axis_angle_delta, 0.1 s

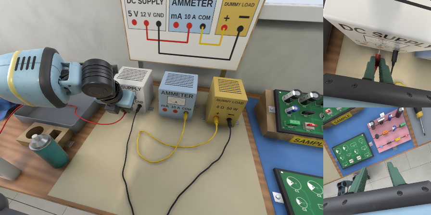R 303 -510 1066, 25 -4 -97, -15 -99 0, 49. L 561 242 851, 43 1 -90, 2 -100 0, 11. Base. Head 14 44. Camera 219 20 1232, 70 17 -69, 24 -97 0

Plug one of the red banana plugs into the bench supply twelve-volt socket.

right position: 0.0 0.0 0.0
left position: 0.9 0.0 -0.1; rotation: 0.02 -0.56 -0.82 0.1; gripper: 0.0
base: 0.0 0.0 0.0
